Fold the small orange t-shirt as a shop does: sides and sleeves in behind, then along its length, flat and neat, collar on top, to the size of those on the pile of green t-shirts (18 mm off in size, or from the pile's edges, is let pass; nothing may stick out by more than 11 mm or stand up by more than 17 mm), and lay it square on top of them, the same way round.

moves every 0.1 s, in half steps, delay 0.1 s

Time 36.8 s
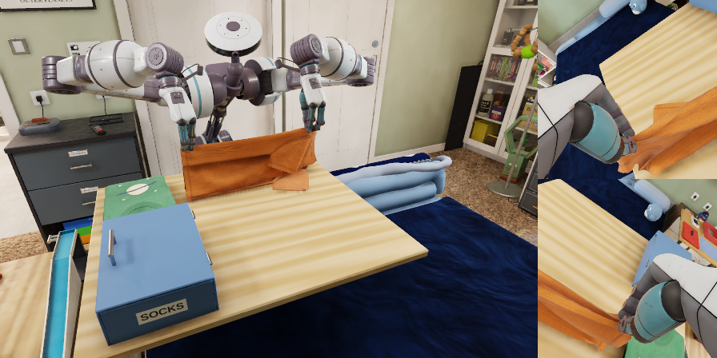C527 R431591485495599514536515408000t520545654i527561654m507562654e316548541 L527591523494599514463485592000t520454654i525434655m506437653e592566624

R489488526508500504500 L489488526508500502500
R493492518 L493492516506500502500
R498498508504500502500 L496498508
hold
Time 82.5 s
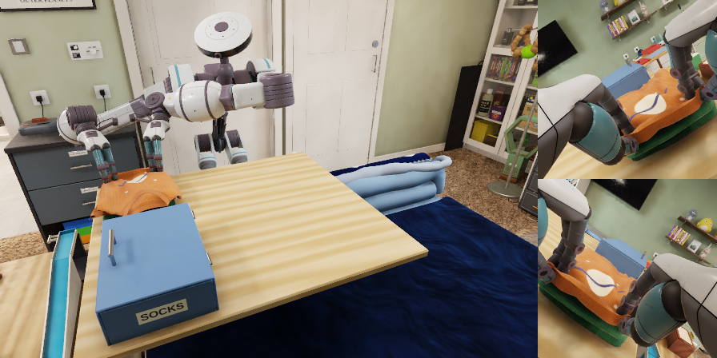C527 R363620489525592469547460421005t520544652i531567655m506571654e276624612 L396619503505592461474539588007t523455652i529429655m506427653e500567545

R500494500514500507500t500488500i499514499m500513500 L502494500514500507500t499512500i501488499m500489501
R500494498514500507500t500497500i499505499 L502494500512500507500t500503500i500496499m500497500
R500494498514500505500m500502500 L500494498512500505500i500501500e512504501
R500494500512500505500i500499500 L500496500512500505500e508490502
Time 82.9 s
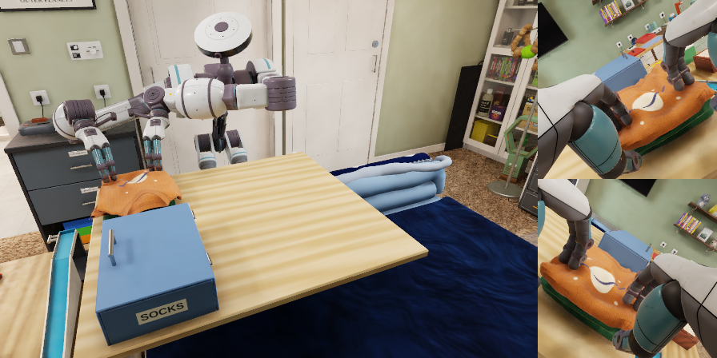C527 R363619489520595478549471418047t521524653i529592654m506591654e274617607 L395618503501595470473529592047t521476653i530408654m506409654e502569545

R500492502510500504500 L498492502510500504500e504478504
R500488504508500504500 L498488504508500504500e504476504
R498486506508500504500 L498486506508500504500e504474504
R498480506510500504500 L500482504510500504500e506468506
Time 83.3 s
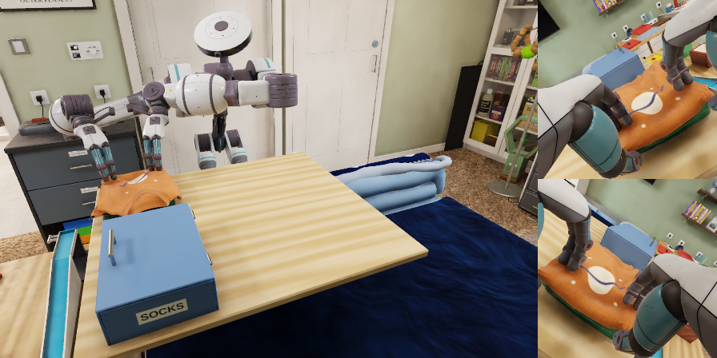C527 R362617490517597485550478416046t521525653i529591654m506591654e274611603 L395616504498597477472521594045t522475653i530410654m506409654e503566545

R498472504510500502500 L500472504510500504500
R496464502508500502500 L502464506508500502500
R494462500510500504500 L504462506510500502500e505432516
R490452494512500507500 L510450502510500504500e515404527
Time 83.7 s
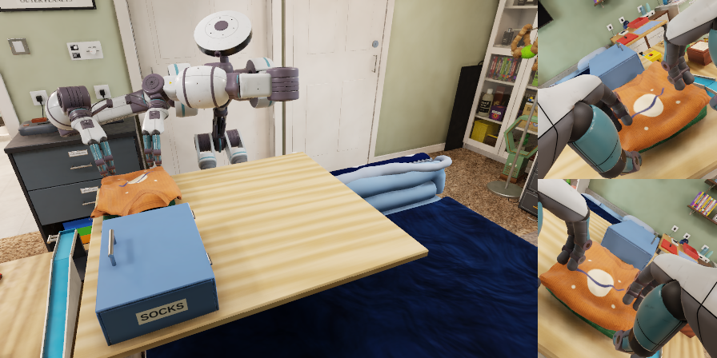C527 R362612491515598492550485415046t521525653i529591654m506591654e273607599 L395611505495599484471515595045t522475653i530410654m506409654e505561546

R488442489512500507500 L516440499512500507500e525432523
R489440481512500507500 L524442497514500507500e527446523
R489440473512500505500 L528440491514500507500e533446526
R485448471512500505500 L531446489512500505500e533462522
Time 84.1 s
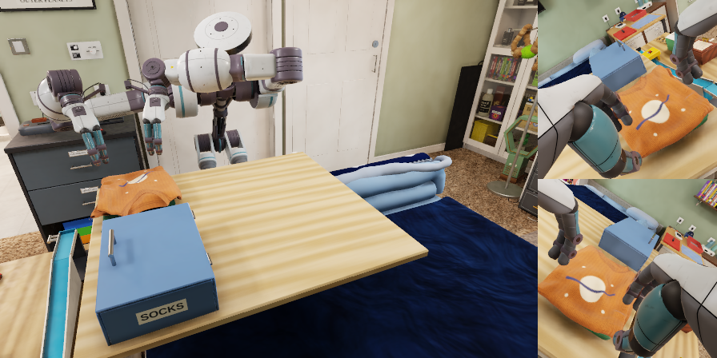C527 R359600489511599500550494414046t521525653i529591654m506591654e274597591 L398600506492599492471505596045t522475653i530410654m506409654e509545551

R485452471510500504500 L529450489510500504500
R489462475508500504500 L522462491508500502500
R493474482 L516474493
R496486490502500502500 L510488496502500500500
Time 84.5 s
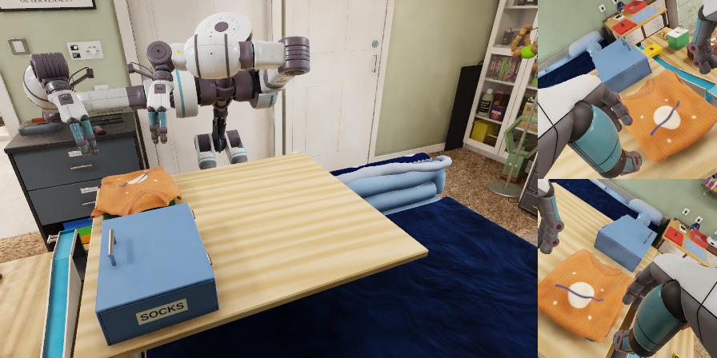C527 R356590484508599507551502414046t521525653i529591654m506591654e276586584 L403589504489599499471497596045t522475653i530410654m506409654e515539555

hold
L500500500
L498500500
hold
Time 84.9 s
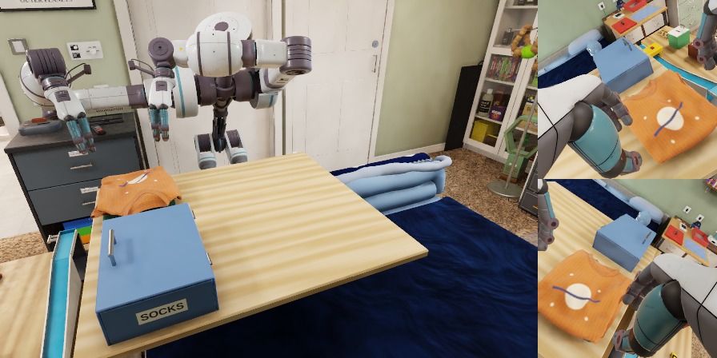C527 R356588483507599508551504414046t521525653i529591654m506591654e276583582 L405588504488599500471496596045t522475653i530410654m506409654e516539555

hold
hold
L498500500
hold
hold
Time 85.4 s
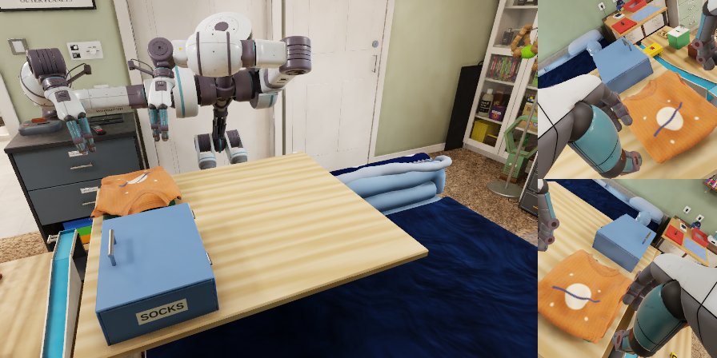C527 R356588483507599508551503414046t521525653i529591654m506591654e276583582 L404588504488599500471497596045t522475653i530410654m506409654e515539555

hold
R504500498500498500500 L506500500500502500500
R508500496500494502500 L514500499498506500500
R516502493500490502500 L524500499496512500500
R525502489500486504500 L534502500496516500500
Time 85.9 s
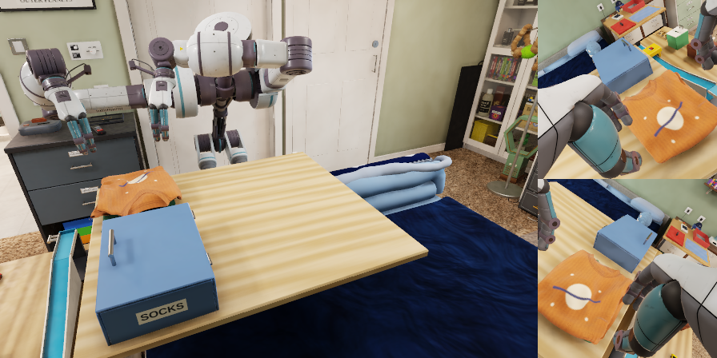C527 R357588483507599508552504415046t521525653i529591654m506591654e277582582 L405588504489599500473497596045t522475653i530410654m506409654e517540555

R533502485500480506500 L544502498494520498500
R539500484500476506500 L550504498492524498500e567510521
R543504484502474506500 L556504497492528498500e575514525
R547506482502474506500 L558506497492528498500e579520528
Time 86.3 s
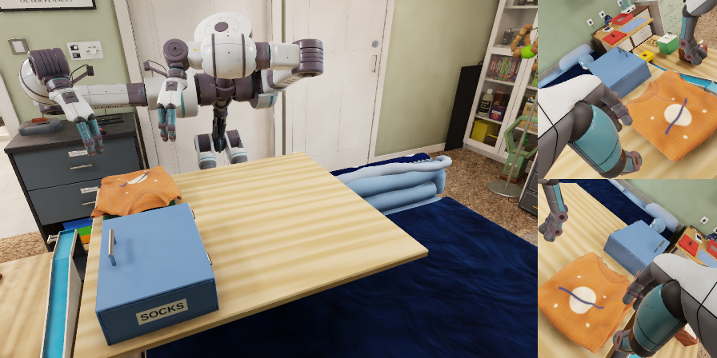C527 R363589480502600509563506423046t521525653i529591654m506591654e279576577 L414588503490599497487502599045t522475653i530410654m506409654e529542558

R549508482500474506500 L558506495492530498500
R549510484500472506500 L558510495492530498500
R551512484500472506500 L556510493492530498500
R553510484500472506500 L556510493492530498500
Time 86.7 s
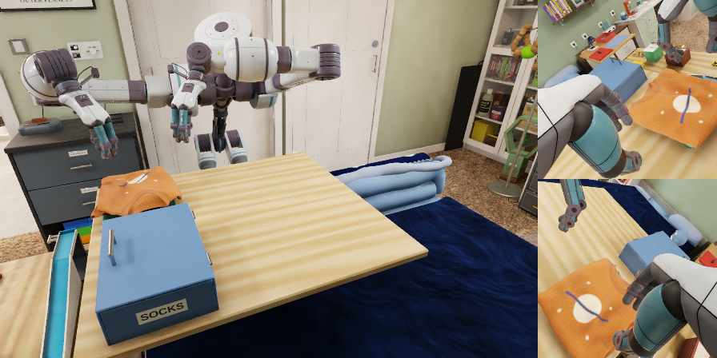C527 R372591476495599510577510437046t521525653i529591654m506591654e284566569 L426590502491599493509508599045t522475653i530410654m506409654e545547564

R553512486500472506500 L554510492490530498500e568530537
R555512486500472508500 L554512490490528498500
R555514486500472508500e540470456 L552512490492528498500
R555512488500472506500 L551512488492530498500
